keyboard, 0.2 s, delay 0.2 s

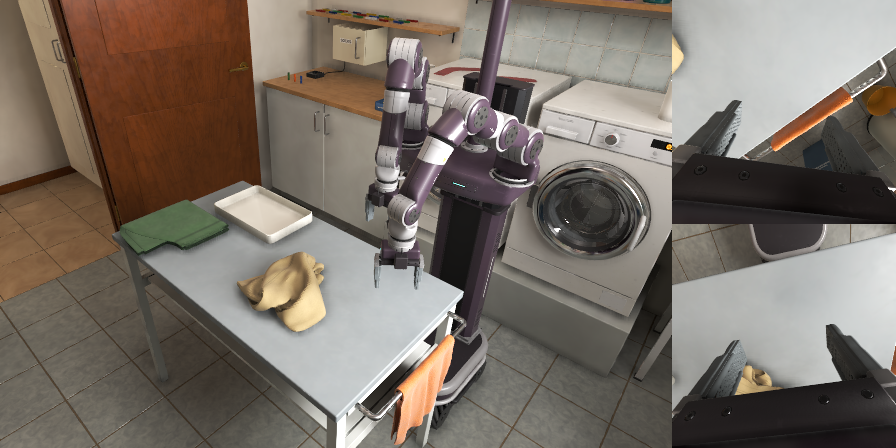R 159 749 1195, 0 100 0, 73 0 -68, 94. L 176 775 937, 1 100 0, 100 -1 -4, 94. Base. Camera 1727, 1 54 84, 100 -2 0

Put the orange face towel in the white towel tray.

R> d1 L> d1 B 0 60 0.0
